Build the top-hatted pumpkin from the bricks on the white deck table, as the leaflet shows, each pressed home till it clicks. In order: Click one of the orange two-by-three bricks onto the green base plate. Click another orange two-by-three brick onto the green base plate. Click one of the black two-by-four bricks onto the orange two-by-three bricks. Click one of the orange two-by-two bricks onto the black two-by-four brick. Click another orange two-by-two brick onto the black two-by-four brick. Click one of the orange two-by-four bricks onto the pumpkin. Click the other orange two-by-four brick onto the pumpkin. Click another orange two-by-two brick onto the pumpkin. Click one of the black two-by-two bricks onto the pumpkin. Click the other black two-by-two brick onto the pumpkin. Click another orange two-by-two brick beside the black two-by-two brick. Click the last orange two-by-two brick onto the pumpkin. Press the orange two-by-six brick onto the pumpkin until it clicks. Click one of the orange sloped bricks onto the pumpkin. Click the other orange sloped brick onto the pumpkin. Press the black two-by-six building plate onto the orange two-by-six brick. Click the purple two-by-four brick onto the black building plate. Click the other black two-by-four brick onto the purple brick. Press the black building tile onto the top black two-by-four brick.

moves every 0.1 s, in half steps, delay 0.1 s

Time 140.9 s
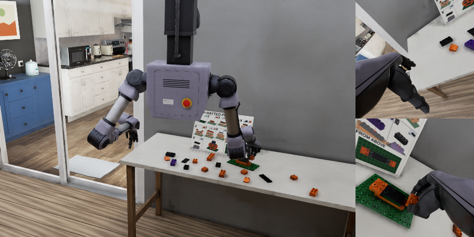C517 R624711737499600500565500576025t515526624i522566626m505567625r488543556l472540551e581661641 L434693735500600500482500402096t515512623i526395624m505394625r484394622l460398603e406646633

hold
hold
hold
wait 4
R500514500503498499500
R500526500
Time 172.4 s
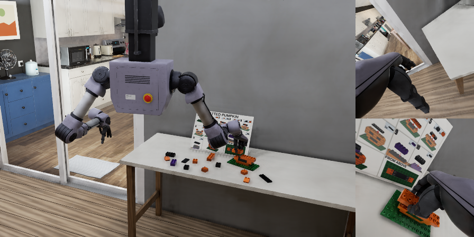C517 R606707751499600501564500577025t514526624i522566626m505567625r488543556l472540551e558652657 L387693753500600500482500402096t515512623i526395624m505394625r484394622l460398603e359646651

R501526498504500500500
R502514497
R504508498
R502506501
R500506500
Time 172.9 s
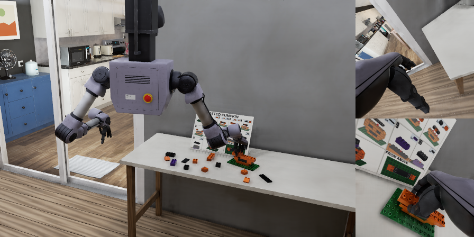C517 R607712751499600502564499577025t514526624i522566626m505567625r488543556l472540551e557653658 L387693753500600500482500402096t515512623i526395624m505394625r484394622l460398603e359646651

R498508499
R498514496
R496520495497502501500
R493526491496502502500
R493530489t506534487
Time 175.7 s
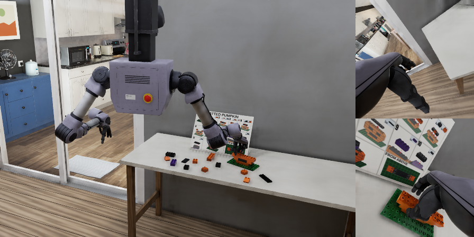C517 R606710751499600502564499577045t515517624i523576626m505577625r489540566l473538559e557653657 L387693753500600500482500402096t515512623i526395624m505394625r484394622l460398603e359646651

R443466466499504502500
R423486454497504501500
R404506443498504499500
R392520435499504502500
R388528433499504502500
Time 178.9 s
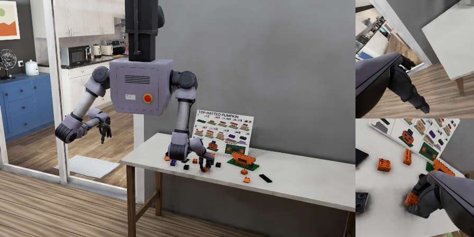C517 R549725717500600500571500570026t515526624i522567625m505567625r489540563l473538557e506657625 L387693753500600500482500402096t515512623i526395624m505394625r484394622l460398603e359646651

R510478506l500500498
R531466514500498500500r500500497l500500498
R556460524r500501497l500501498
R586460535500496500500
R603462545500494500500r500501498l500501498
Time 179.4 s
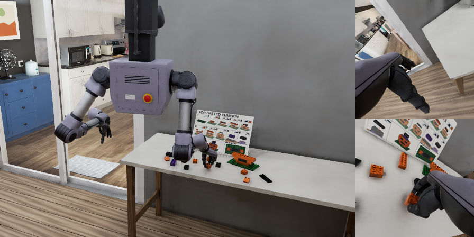C517 R556719720500600500571500571025t515527624i522567625m505567625r489540559l473538554e513658626 L387693753500600500482500402096t515512623i526395624m505394625r484394622l460398603e359646651

R613464549500494500500
R615466550500496500500
R617466549500496500500r500501499l500501499
R616468548500494500500
R612470546501494498500
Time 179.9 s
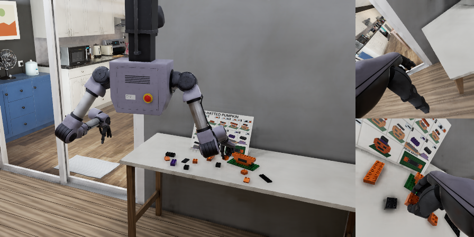C517 R586709732499600500567500574025t515527624i522567625m505567625r488541557l472539552e548654635 L387693753500600500482500402096t515512623i526395624m505394625r484394622l460398603e359646651

R606476545501496498500
R589486539501496498500
R570494530
R543504518
R523508509
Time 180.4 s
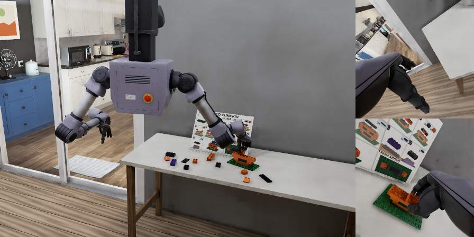C517 R612704743500600500564500577025t515527624i522567625m505567625r488542556l472540551e565647648 L387693753500600500482500402096t515512623i526395624m505394625r484394622l460398603e359646651

R508508502
R502502501
hold
R500500500500498500500
hold
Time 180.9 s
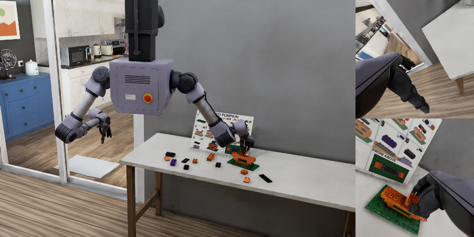C517 R615705744500600501564499577025t515527624i522567625m505567625r488542556l472540551e566647651 L387693753500600500482500402096t515512623i526395624m505394625r484394622l460398603e359646651

hold
hold
hold
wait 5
R498510499
R498518499501502498500
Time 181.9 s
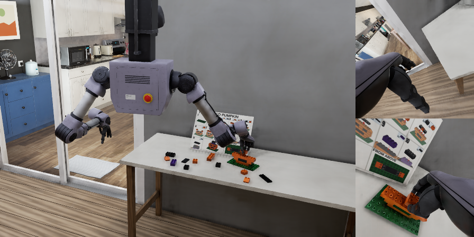C517 R615705744500600501563499577025t515527624i522567625m505567625r488542556l472540551e566647651 L387693753500600500482500402096t515512623i526395624m505394625r484394622l460398603e359646651

R498518499
R498512499500500500500
R498510499
R498516496499500502500
R496520495
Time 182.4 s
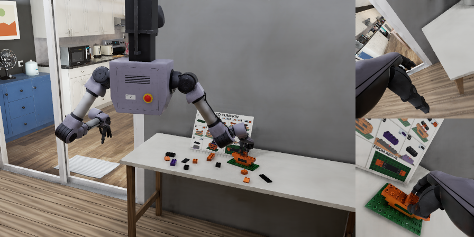C517 R615708744501600501564499577025t515526624i522567625m505567625r488542556l472540551e564648651 L387693753500600500482500402096t515512623i526395624m505394625r484394622l460398603e359646651

R495520492
R495518492
hold
hold
R498508496t502518495i499490497m500492497
R498502499500500500500t500499500i500499500m500499500
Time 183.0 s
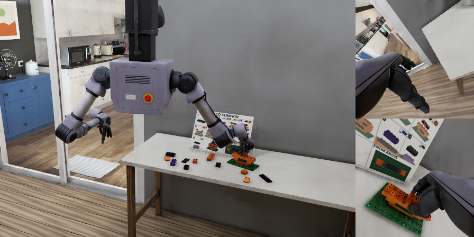C517 R615709744500600501564499577025t515526624i522567625m505567625r488542556l472540551e563648651 L387693753500600500482500402096t515512623i526395624m505394625r484394622l460398603e359646651

R500500500i500501500m500501500
hold
Rt500501500i500501500m500501500
Rt500500499i500501500m500501500
Rt500496500i500505500m500505500
Rt500491500i501508500m500509500r500499505l500499504
Rt500493500m500507500r500498506l501498505
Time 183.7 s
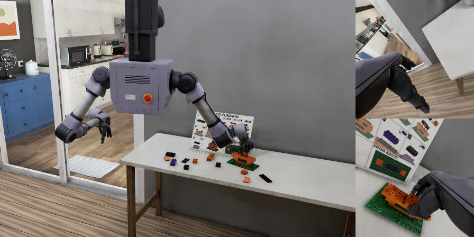C517 R615709744501600501564499577032t515523624i523570625m505570625r488542556l472540551e564648651 L387693753500600500482500402096t515512623i526395624m505394625r484394622l460398603e359646651

Rt500497500m500503500r500498506l501498506
Ri500501500r500499505l500499504
Rl500500503
Rr500500503
hold
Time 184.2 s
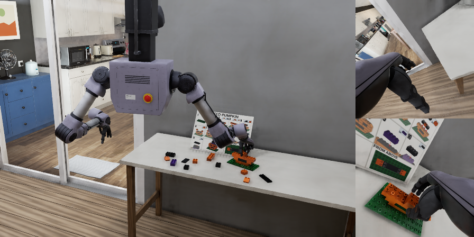C517 R615709744501600501564499577045t515517624i523577625m505576625r489540565l473538559e564648651 L387693753500600500482500402096t515512623i526395624m505394625r484394622l460398603e359646651

hold
R500486500
R497472501500498500500
R489462498500496500500
R474460494500492500500
R452474487499486502500
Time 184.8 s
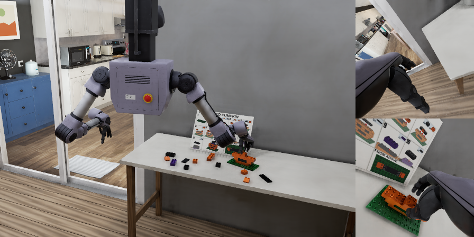C517 R614704744501600501562498578045t515517624i523577625m505576625r489540566l473538559e566647649 L387693753500600500482500402096t515512623i526395624m505394625r484394622l460398603e359646651

R429496483499480502500
R409520481499476502500
R397538478499474502500
R399544477500474500500
R406544479500474500500
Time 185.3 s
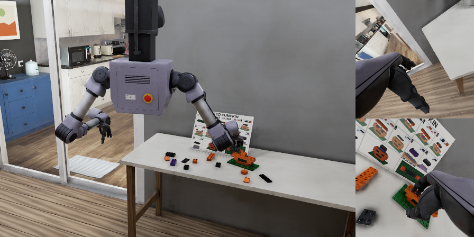C517 R593705739500600501547499588045t515517624i523577625m505576625r489540566l473538559e560649639 L387693753500600500482500402096t515512623i526395624m505394625r484394622l460398603e359646651

R421540481499478502500
R438532486499482502500
R458520492499488502500
R475512495499494502500
R489506498
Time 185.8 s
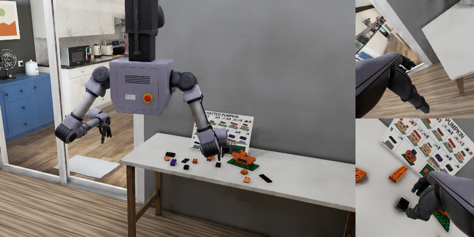C517 R574714735500600500530500595045t515517624i523577625m505576625r489540566l473538559e545655634 L387693753500600500482500402096t515512623i526395624m505394625r484394622l460398603e359646651

R498502499
R500500500500500500500
hold
R500502500
R500514500
R500528500
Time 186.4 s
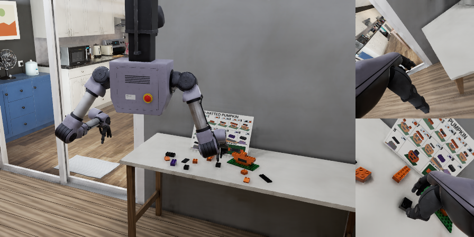C517 R572715735500600500529500596045t515517624i523577625m505576625r489540566l473538559e544655634 L387693753500600500482500402096t515512623i526395624m505394625r484394622l460398603e359646651

R500538500
R500538500t500501500i500498500m500499500
R500532500t500505500i499495500m500495500
R500522500t500508500i499492500m500492500
R500512500t500511500i499490500m500490500
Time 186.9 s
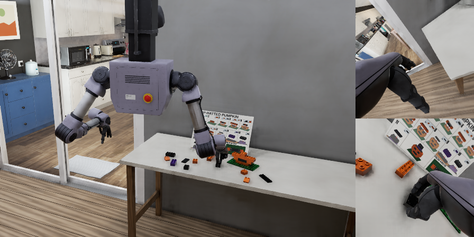C517 R572724735500600500529500596039t515519624i523573625m505573625r489540566l473538559e541657637 L387693753500600500482500402096t515512623i526395624m505394625r484394622l460398603e359646651

Rt500510500i499489500m500489500
Rt500503500i500499499m500501500
Rt502511497i500495498m500496498r500500499l500500499
Rt503525491i499489496m500490495r500500497l500500497
Rt504533487i499482494m500484493
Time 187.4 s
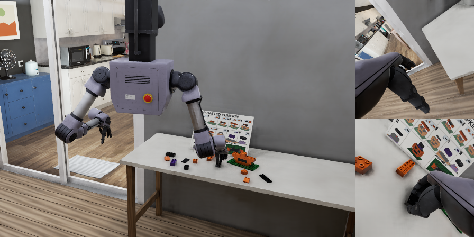C517 R572725735500600500529500596027t515526624i522568625m505568625r489540566l473538559e540658637 L387693753500600500482500402096t515512623i526395624m505394625r484394622l460398603e359646651

R502498501r500500497
R503488502t504532488i498480494m500482493r500500497l500500498
R510476506500504500500r500500497l500500498
R530460513500510500500t504532487m500483493r500500497l500500498
R550446521500516500500t504533487r500501497l500501498
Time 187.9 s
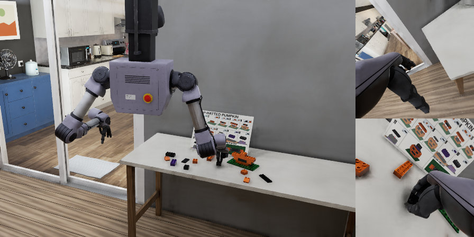C517 R574721736500600500531500595025t515526624i522567625m505567625r489540561l473538555e541657637 L387693753500600500482500402096t515512623i526395624m505394625r484394622l460398603e359646651

R573438530500524500500
R589438539500530500500r500501498l500501498
R594444542500530500500
R593448539498528499500r500501498l500501498
R580462534498524499500
